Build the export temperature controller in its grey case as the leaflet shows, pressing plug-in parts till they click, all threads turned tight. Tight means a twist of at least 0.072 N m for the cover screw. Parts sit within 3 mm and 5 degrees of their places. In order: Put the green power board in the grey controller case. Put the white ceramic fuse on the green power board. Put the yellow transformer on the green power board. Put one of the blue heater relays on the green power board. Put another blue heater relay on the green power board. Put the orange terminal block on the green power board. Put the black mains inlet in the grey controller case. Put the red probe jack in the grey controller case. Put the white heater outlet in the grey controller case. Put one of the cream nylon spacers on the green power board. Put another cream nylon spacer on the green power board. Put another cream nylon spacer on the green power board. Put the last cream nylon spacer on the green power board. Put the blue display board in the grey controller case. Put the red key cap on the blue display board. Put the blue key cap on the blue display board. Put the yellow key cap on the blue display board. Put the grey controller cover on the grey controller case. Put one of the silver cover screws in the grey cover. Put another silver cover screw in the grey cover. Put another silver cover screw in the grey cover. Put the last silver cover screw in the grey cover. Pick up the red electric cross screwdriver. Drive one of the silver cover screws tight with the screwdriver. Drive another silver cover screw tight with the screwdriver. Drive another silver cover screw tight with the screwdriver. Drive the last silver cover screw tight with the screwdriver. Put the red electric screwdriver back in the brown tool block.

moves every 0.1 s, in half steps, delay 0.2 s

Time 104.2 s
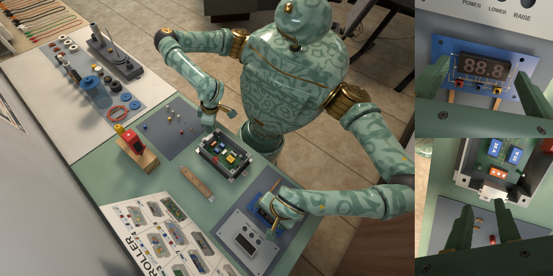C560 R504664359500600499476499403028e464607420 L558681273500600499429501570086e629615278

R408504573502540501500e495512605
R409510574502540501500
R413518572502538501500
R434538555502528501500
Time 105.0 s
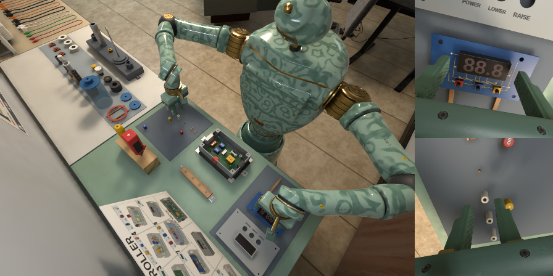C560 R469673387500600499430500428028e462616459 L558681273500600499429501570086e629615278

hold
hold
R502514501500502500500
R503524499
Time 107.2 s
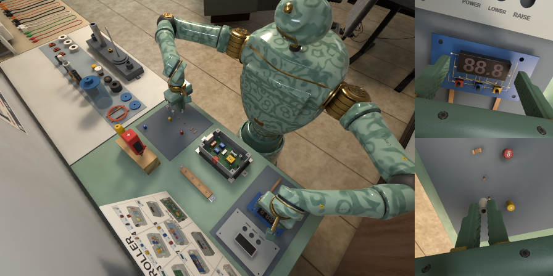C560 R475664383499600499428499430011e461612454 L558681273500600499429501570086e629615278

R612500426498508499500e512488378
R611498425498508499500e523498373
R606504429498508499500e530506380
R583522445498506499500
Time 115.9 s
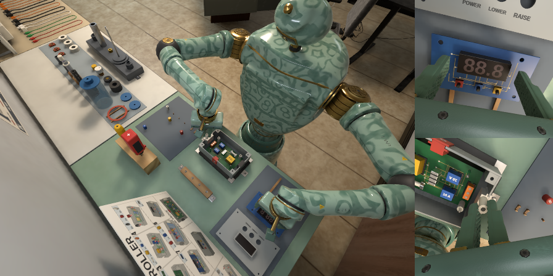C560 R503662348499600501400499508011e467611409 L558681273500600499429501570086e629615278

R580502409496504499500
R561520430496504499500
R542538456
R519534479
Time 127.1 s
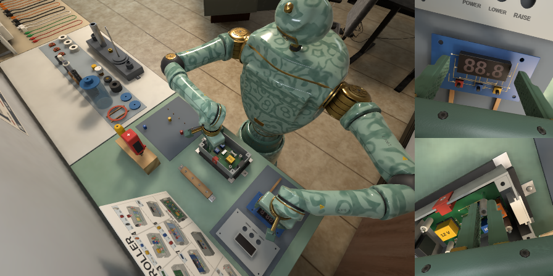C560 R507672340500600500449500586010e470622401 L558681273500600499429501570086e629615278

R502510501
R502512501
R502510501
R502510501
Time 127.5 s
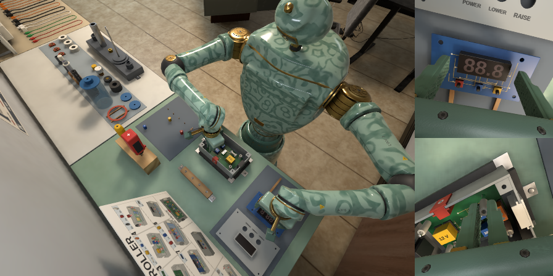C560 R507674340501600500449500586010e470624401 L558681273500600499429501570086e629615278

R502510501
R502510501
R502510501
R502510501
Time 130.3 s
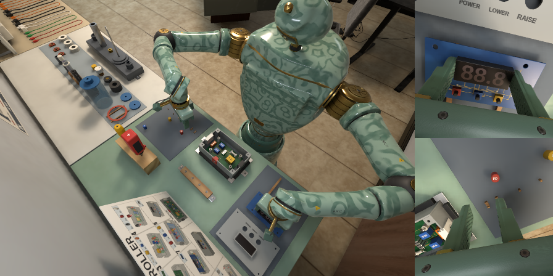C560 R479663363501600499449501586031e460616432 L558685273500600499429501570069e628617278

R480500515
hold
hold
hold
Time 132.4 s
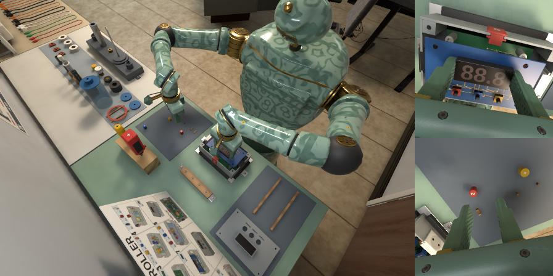C560 R470664370500600499450500587031e460616441 L520669332500600499429501570069e579601295

hold
hold
L502502501
L502506501
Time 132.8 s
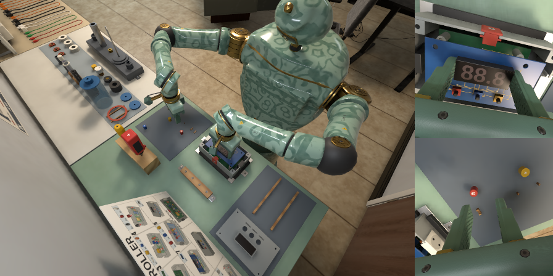C560 R470664370500600499450500587031e460616441 L519672333500600499429500570069e578602296

L500508500
L500510500
L500510500
L502508501
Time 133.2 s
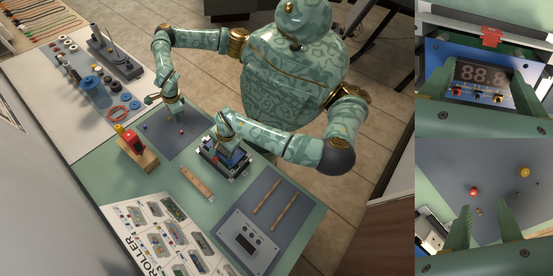C560 R470664370500600499450500587031e460616441 L519674333500600499429500570069e578602295

L502508501
L502510501
L500512500
L500510500
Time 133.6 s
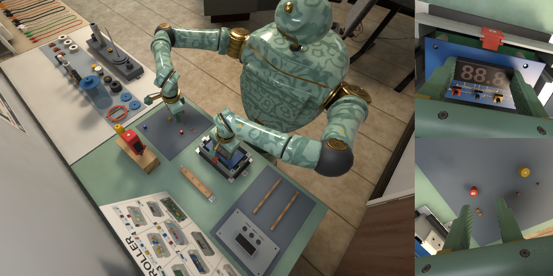C560 R470664370500600499450500587031e460616441 L519675333500600499429501570069e577604295

L502510501
L502512501502500501500
L500498500500500500500
hold
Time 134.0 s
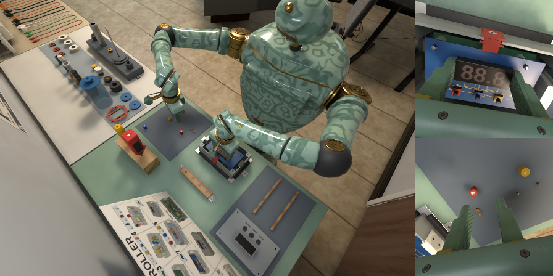C560 R470664370500600499450500587031e460616441 L519677333500600499429501570069e577605295

hold
hold
L502500501
hold
L502500501500500500511
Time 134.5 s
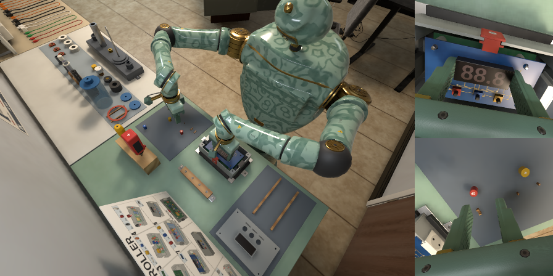C560 R470664370500600499450500587031e460616441 L518677333500600499429501570069e577605295

hold
hold
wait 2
L502480501
L501452498
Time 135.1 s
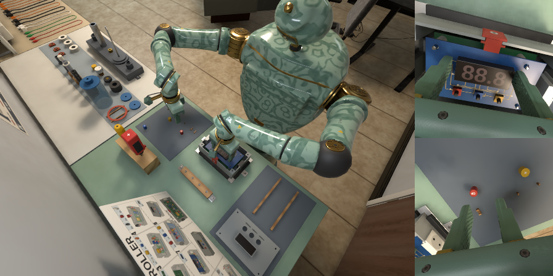C560 R470664370500600499450500587031e460616441 L519677333500600499429500570080e577605295

L505436475
L514438440
R507510493 L522460406
R514526486 L525488384502500501516
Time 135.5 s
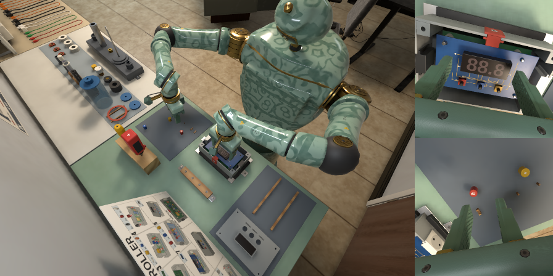C560 R470664370500600499450500587031e460616441 L519669331500600499429501570080e580600295

R518538483 L526502375
R518548483 L526504375
R512548489 L528504376
R507542497 L528504376498498499500
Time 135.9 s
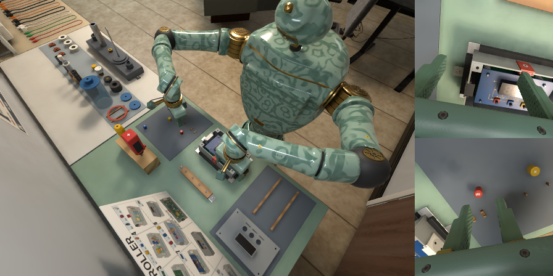C560 R472669367500600500450500587031e460619438 L524664307499600500429499570096e594601287

R502534501 L526504375
R499526502 L526504375
R499514502 L526508375
L525512377
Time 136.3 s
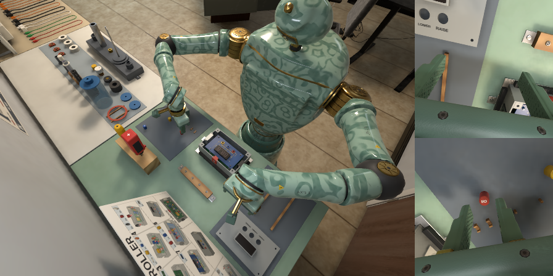C560 R474679366500600500450500587031e459624437 L530665279500600501428499570096e602607282

L519534407
R502498501 L512562443
L505566472
L501554491
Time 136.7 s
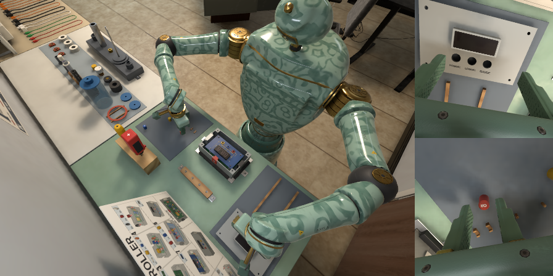C560 R473680366499600500450500587031e459625437 L535669254500600501428499570096e602613281

L499532502
hold
hold
L500498500
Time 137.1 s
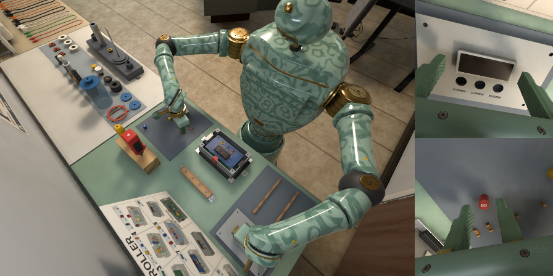C560 R474680366500600500450500587031e459625437 L536681250500600500428500570096e601620281

R502500501
R502512501501500498500
R501528503
R499526502
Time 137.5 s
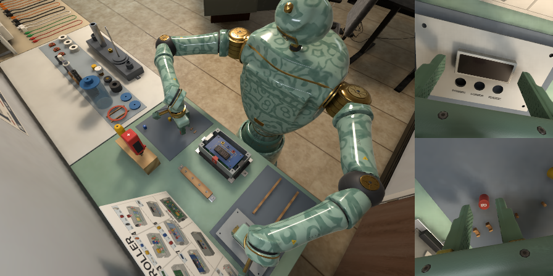C560 R474681366500600500450500587031e459625437 L536681250500600500428500570096e601620281

R500512500
hold
R502500501
R500500500500498500469
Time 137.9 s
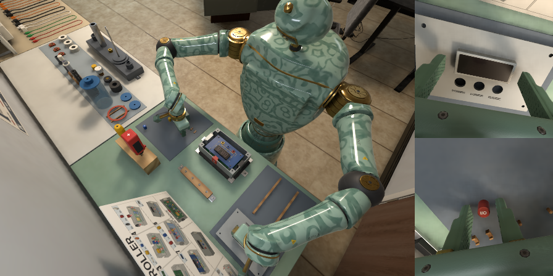C560 R474685366500600500450500587031e460627436 L536681250500600500428500570096e601620281

hold
hold
hold
hold
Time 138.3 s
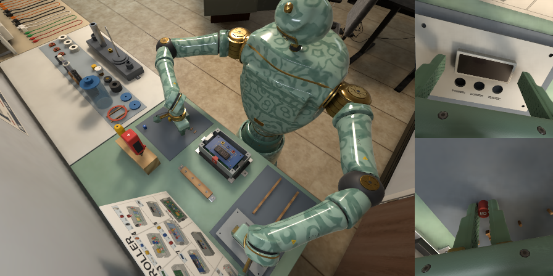C560 R474685366500600500449500586014e460627436 L536681250500600500428500570096e601620281

hold
R501456503
R504414501
R528404487500496500500
R554416474502490501500
R580448460502484501500
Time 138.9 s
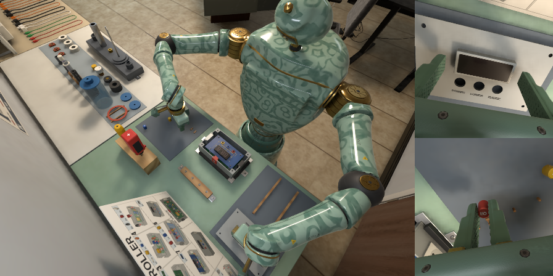C560 R474673366500600500449501586014e459623437 L536681250500600500428500570096e601620281

R601482450501478498500
R611496447499476497500
R611498447498478499500
R610500444498478499500
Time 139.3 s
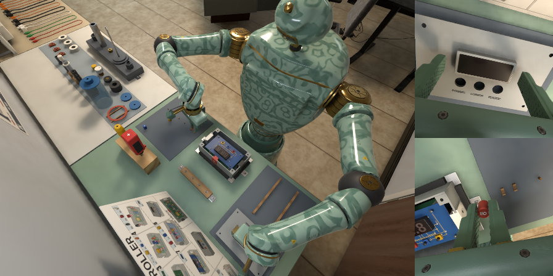C560 R493664356500600501438499578014e462616423 L536681250500600500428500570096e601620281

R610500444498478499500
R609502446498478499500
R601504450498480499500
R575520464498484499500
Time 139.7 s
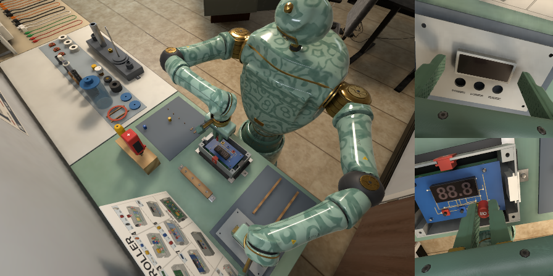C560 R517664344500600501425499566014e470616401 L536681250500600500428500570096e601620281

R542536480498490499500
R516530491
R504512498
hold
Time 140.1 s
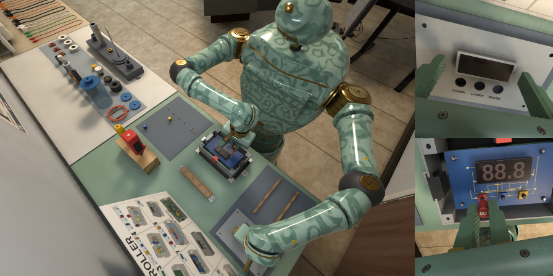C560 R531670337500600501419499558014e480618388 L536681250500600500428500570096e601620281

R502500501
hold
hold
R499506502
R497512501
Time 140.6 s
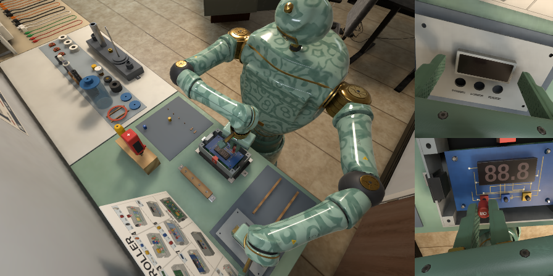C560 R531670336500600500419500559014e480619387 L536681250500600500428500570096e601620281

R497514501
R499512502
R502512501
R502512501
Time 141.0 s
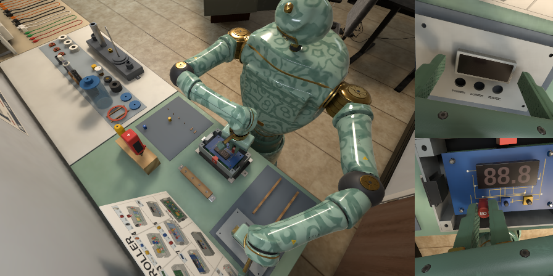C560 R530673336500600500419500559014e480620387 L536681250500600500428500570096e601620281

hold
hold
R499504502
R499500502
hold
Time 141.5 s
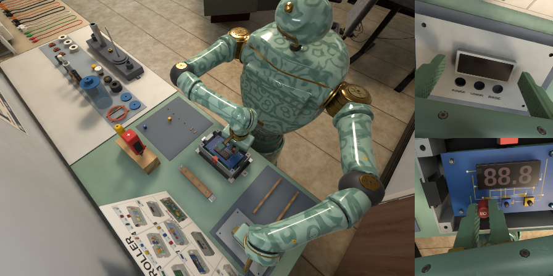C560 R531674336500600500419500559014e480621387 L536681250500600500428500570096e601620281

R502498501
hold
hold
R499498502500500500510
R499498502500500500505
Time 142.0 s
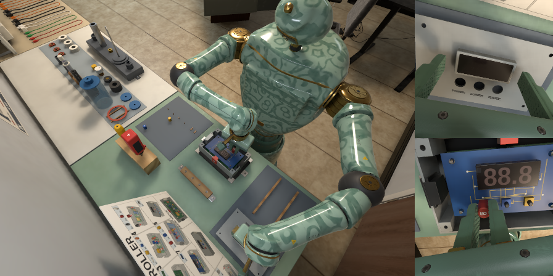C560 R531674336500600500419500559014e480621387 L536681250500600500428500570096e601620281

hold
R502500501
R502496501
R502474501
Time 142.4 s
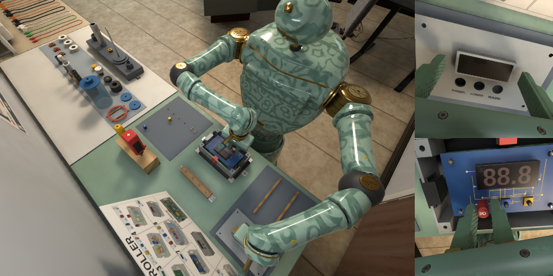C560 R530673336500600500419500559019e480621387 L536681250500600500428500570096e601620281

R496450502500498500500
R468442512500486500500
R436446524500474500500
R406468536498464499500
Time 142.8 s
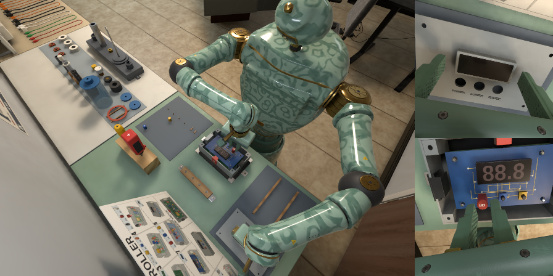C560 R530668337500600500419500558019e480617388 L536681250500600500428500570096e601620281

R389492539500458500512
R384504543500454500500
R386506541500454500500
R384506543502454501500
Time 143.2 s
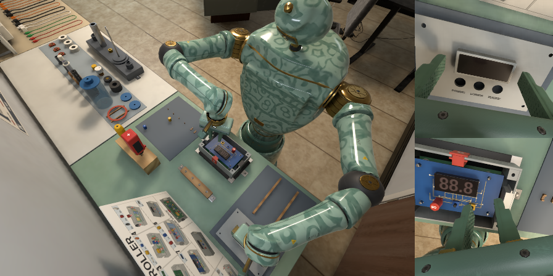C560 R511661344500600500406500535027e470610403 L536681250500600500428500570096e601620281

R384504543502454501500
R386504541499454502500
R384506543499454502500
R384506543500454500500
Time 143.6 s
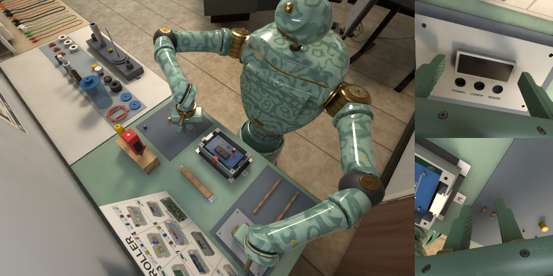C560 R482662354501600500400501496031e463609421 L536681250500600500428500570096e601620281

R386504541499454502500
R383504542501452503500
R384506543501454503500
R388510541501456503500
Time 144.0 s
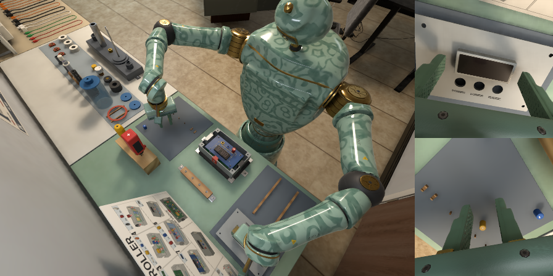C560 R457664364501600499408501461031e461608435 L536681250500600500428500570096e601620281

R395518538501458503500
R423542528501468503500
R456564516501482503500
R481564507501492503500
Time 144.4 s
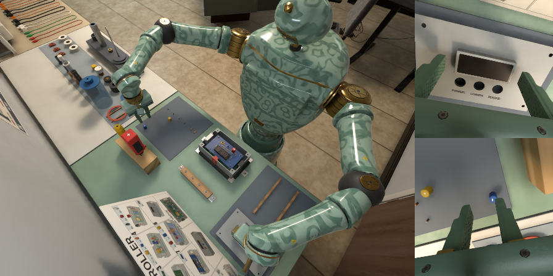C560 R433668372501600499425500433031e461609439 L536681250500600500428500570096e601620281

R497550501
R501526498500500500500
R501506498
hold
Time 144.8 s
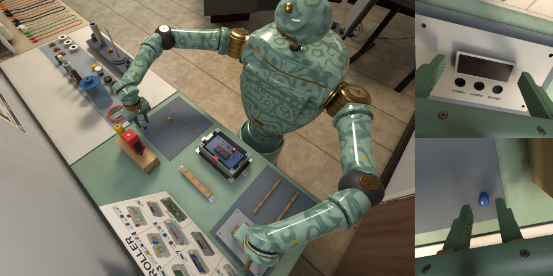C560 R429680374501600500429500429031e460615438 L536681250500600500428500570096e601620281

hold
R502516501499500502500
R503530502
R502524501
R503510499
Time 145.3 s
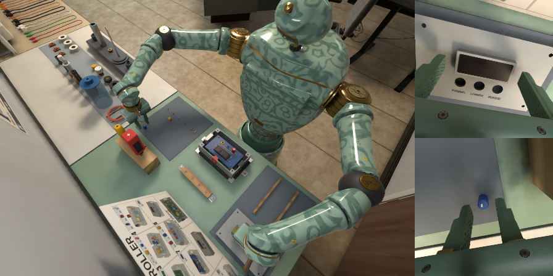C560 R429682374500600499429500429031e460617438 L536681250500600500428500570096e601620281

hold
hold
R500498500500498500469
hold
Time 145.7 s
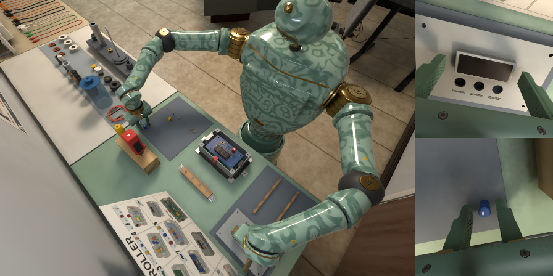C560 R430685373500600499429500429031e460618438 L536681250500600500428500570096e601620281

hold
hold
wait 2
R501456503
R504416501
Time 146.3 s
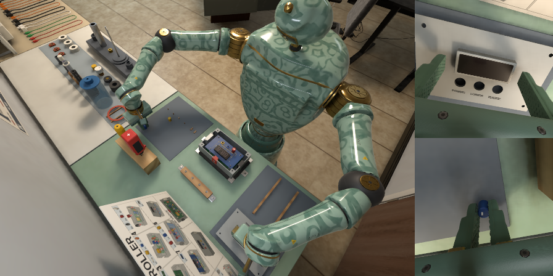C560 R429685373500600499430500429014e460618438 L536681250500600500428500570096e601620281

R527404492
R553416482500498500500
R582450475500494500500
R603482468501492498500
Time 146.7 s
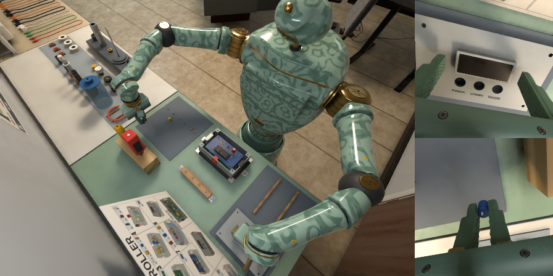C560 R432671373500600499430499429014e460611439 L536681250500600500428500570096e601620281

R614496463501492498500
R615498462499492497500
R616500464499494497500
R616500464501494498500
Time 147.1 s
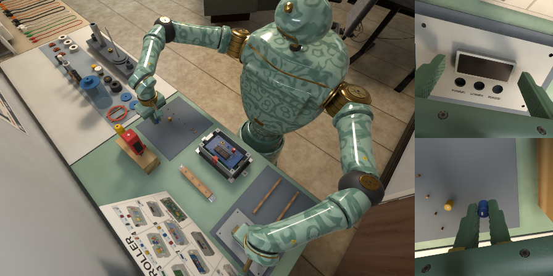C560 R449664367499600499433499426014e461607438 L536681250500600500428500570096e601620281

R616500464501492498500
R616500464499492497500
R614500463498492499500
R616500464498492499500
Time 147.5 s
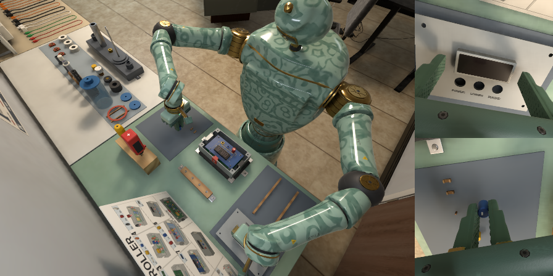C560 R477664358499600500438499421014e462607428 L536681250500600500428500570096e601620281

R617500463499492497500
R617500463499492497500
R613500465500494500500
R605504469500494500500
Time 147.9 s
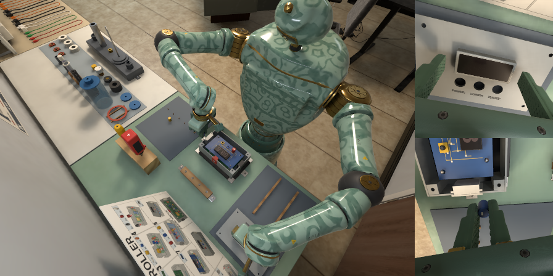C560 R502664349499600500443499418014e467606412 L536681250500600500428500570096e601620281

R576522476499496497500
R542536487499496497500
R518528495498498499500
R506512499
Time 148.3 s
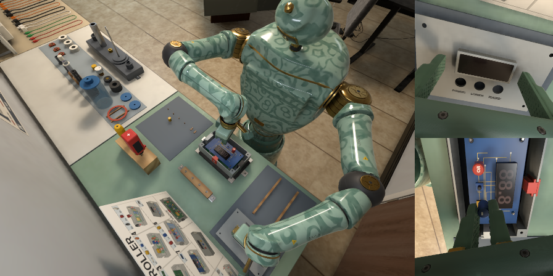C560 R523666342499600500446500416014e475607396 L536681250500600500428500570096e601620281

hold
hold
hold
R502506501
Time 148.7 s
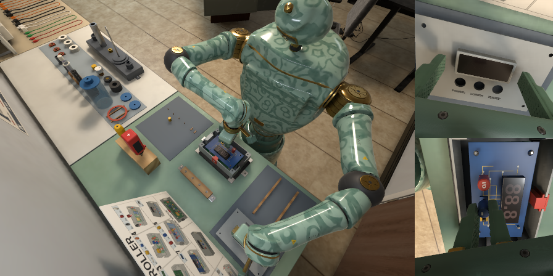C560 R525670342499600499447499415014e476610394 L536681250500600500428500570096e601620281

R502512501501500498500
R500514500
R500512500
R500512500
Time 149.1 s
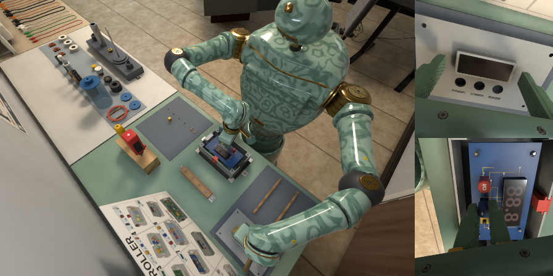C560 R525672342500600500447500415014e476611394 L536681250500600500428500570096e601620281

R502510501
hold
hold
R500504500
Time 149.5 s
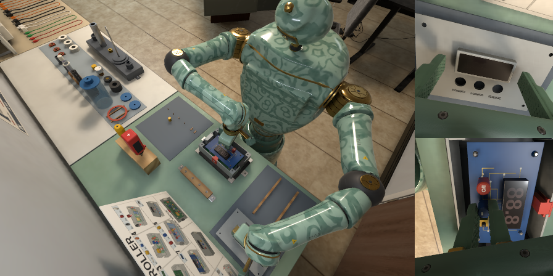C560 R525674341500600500447500415014e476612394 L536681250500600500428500570096e601620281

R500498500
hold
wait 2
R501498503500500500510
R501498503500500500505
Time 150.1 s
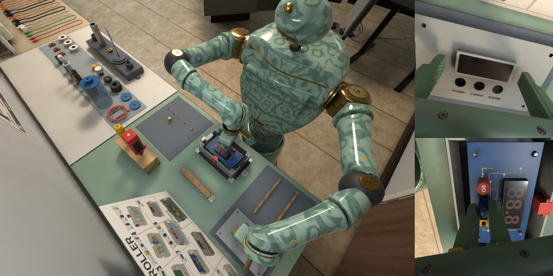C560 R525673341500600500447500415014e476612393 L536681250500600500428500570096e601620281

hold
hold
R500486500
R500462500
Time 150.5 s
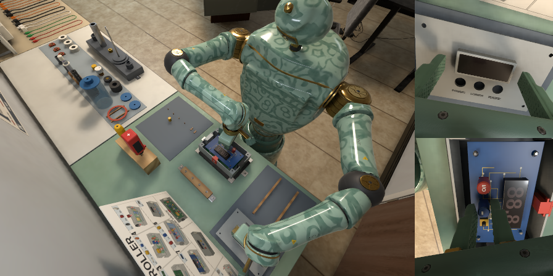C560 R525673342500600500447500415019e476612394 L536681250500600500428500570096e601620281

R485446512
R457440529
R430456547500498500500
R409484560
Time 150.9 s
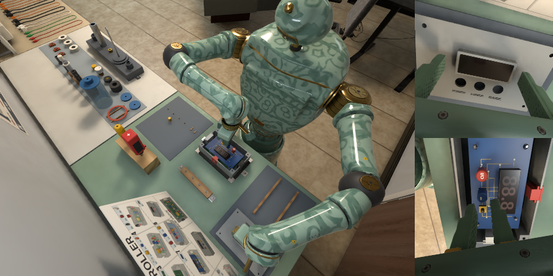C560 R522665343500600500447500415019e475607396 L536681250500600500428500570096e601620281

R399504564502498501512
R395508567
R394508568
R397508568500498500500
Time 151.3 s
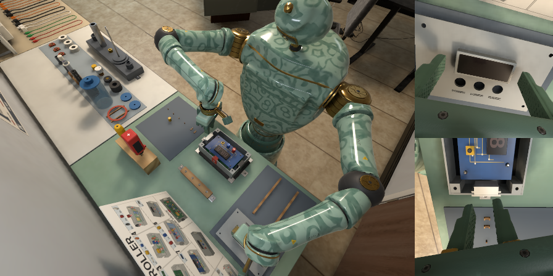C560 R502662356500600500449500414031e466604415 L536681250500600500428500570096e601620281

R397508568
R397508568501498503500
R395512567
R398518566
